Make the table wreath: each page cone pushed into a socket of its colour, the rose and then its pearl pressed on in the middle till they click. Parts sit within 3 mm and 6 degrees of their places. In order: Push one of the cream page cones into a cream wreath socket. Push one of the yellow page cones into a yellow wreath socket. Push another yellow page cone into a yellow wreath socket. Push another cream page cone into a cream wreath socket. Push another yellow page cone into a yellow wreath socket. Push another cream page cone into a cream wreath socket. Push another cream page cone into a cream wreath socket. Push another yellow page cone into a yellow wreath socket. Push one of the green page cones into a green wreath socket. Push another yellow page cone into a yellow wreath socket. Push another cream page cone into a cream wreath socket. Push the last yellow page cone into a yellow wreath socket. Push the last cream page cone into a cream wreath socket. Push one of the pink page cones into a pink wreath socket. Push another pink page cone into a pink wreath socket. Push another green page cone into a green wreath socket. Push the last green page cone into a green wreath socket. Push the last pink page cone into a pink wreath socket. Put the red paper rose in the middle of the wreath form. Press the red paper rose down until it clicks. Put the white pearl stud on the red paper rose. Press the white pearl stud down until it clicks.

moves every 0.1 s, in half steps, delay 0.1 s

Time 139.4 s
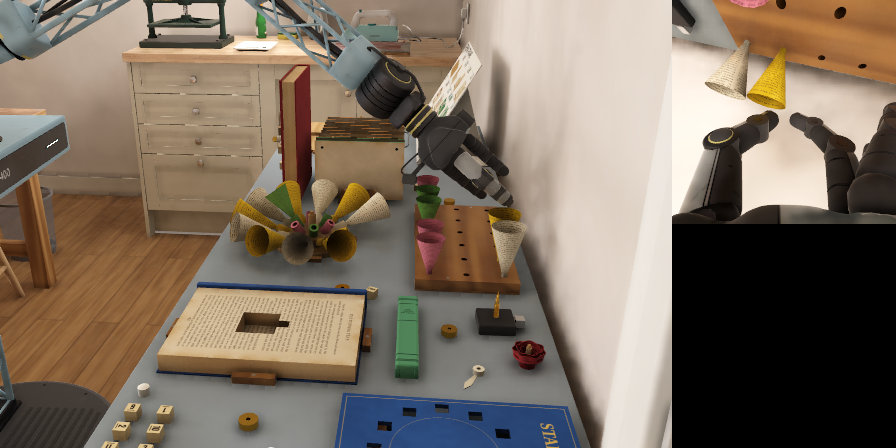C523 R575605532574561473517522596014t500481676i530625657m500518678r470624657e429501574

hold
hold
R501510498
R501520496
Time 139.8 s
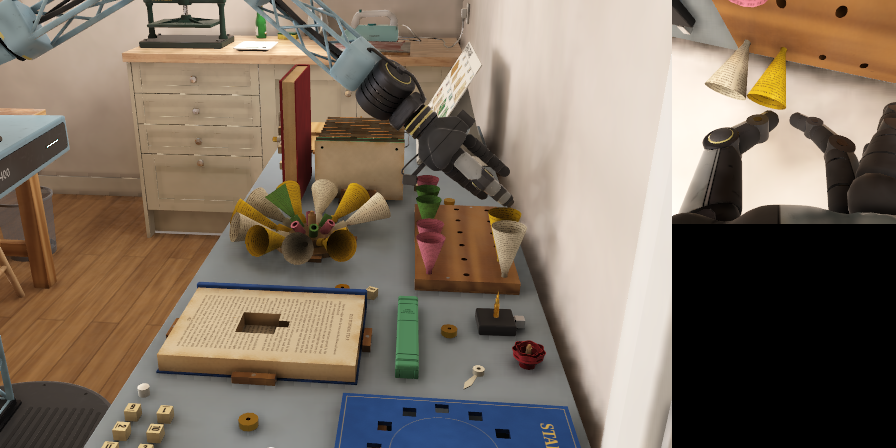C523 R575606532574561473517522596014t500481676i530625657m500518678r470624657e429502576

R502526494
R500524494t500501500m500498500
R498522493t500504500m500495500
R499516498m500495500
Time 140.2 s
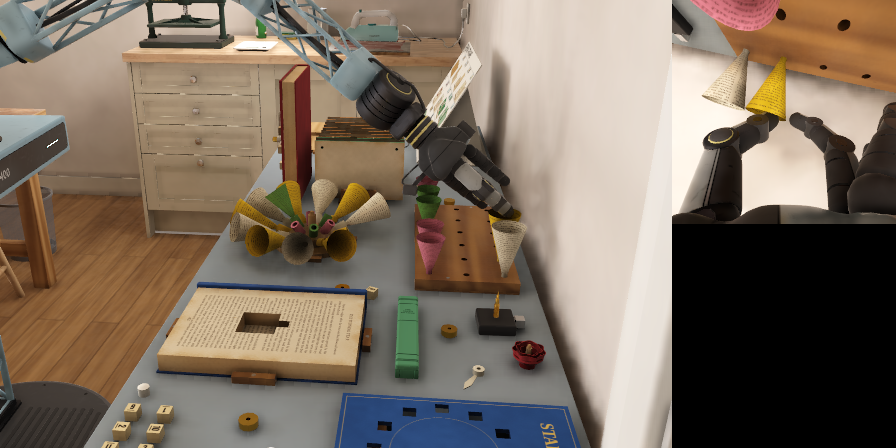C523 R575611531575561473517522596011t500481676i530625657m500516678r470624657e431507578

R498508499t500504500m500494500
Rt500504500m500494500
Rt500504500m500494500
Rt500504500
